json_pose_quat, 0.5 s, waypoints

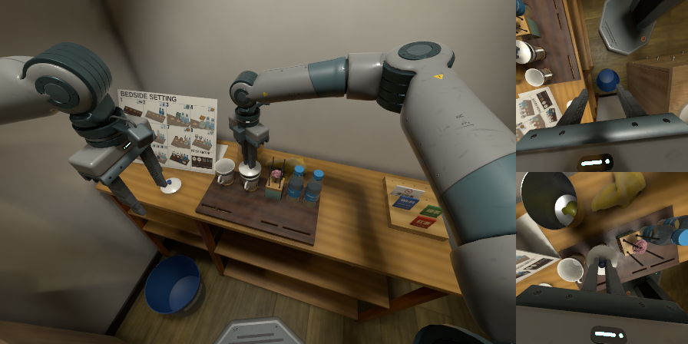R 631 -11 153, 0 0 -100, -78 -63 0, 16. L 420 218 277, 0 0 -100, -93 36 0, 68. Base. Camera 135 -4 654, 67 -5 -74, -7 -100 0
{"right": {"position": [0.631, -0.011, 0.153], "rotation": [0.001, 0.902, -0.431, -0.001], "gripper": 0.016}, "left": {"position": [0.420, 0.218, 0.277], "rotation": [0.002, 0.565, -0.825, 0.000], "gripper": 0.068}, "base": [0.000, 0.000, 0.000]}

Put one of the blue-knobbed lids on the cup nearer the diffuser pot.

{"right": {"position": [0.631, -0.010, 0.139], "rotation": [0.000, 0.902, -0.431, 0.000], "gripper": 0.012}, "left": {"position": [0.421, 0.218, 0.277]}}
